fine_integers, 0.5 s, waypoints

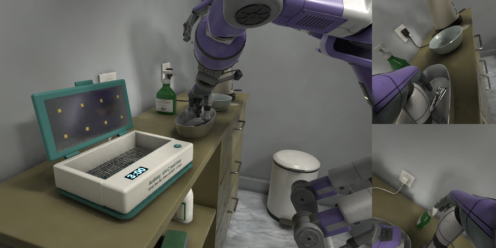R 528 4 1001, 0 0 -100, 100 0 0, 96, tips 15 -12 123, 21 106 124, 4 106 125, -13 107 122. L 506 62 741, 0 0 -100, -61 79 0, 36, tips 16 -11 118, 15 -80 113, 6 -44 74, -10 -40 66. Camera 280 866 991, 31 -90 -30, -94 -34 2
52761,428,100132,22221,22205,1,9600,1492,-1201,12307,2112,10563,12425,394,10631,12533,-1256,10666,12163,50597,6182,74058,10207,-29702,34,3605,1569,-1062,11810,1533,-7966,11308,626,-4369,7433,-998,-4012,6633

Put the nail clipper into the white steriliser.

52770,428,100128,22216,22207,3,9600,1492,-1200,12307,2112,10562,12425,393,10631,12533,-1256,10666,12164,51102,5241,72147,11747,-29108,11,1759,1652,-2258,10576,1689,-6799,10749,600,-4373,7475,-997,-4038,6675
